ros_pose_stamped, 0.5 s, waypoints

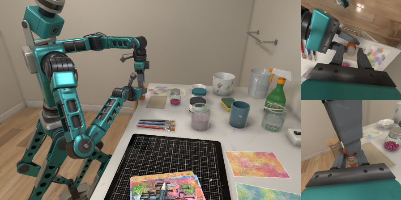R 447 -161 80, 84 46 -28, 48 -88 0, 33. L 443 -164 126, 0 0 -100, 62 78 0, 42. Camera -79 -1042 532, 49 75 -45, 83 -56 -3
right_pose: {position: {x: 0.4468, y: -0.1610, z: 0.0798}, orientation: {x: -0.774, y: -0.199, z: -0.582, w: 0.151}}
right_gripper: {position: 0.0333}
left_pose: {position: {x: 0.4433, y: -0.1637, z: 0.1261}, orientation: {x: 0.331, y: 0.944, z: 0.002, w: 0.001}}
left_gripper: {position: 0.0416}

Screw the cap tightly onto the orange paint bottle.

right_pose: {position: {x: 0.4467, y: -0.1624, z: 0.0797}, orientation: {x: -0.774, y: -0.198, z: -0.582, w: 0.151}}
right_gripper: {position: 0.0275}
left_pose: {position: {x: 0.4403, y: -0.1564, z: 0.1562}, orientation: {x: 0.294, y: 0.955, z: -0.010, w: 0.019}}
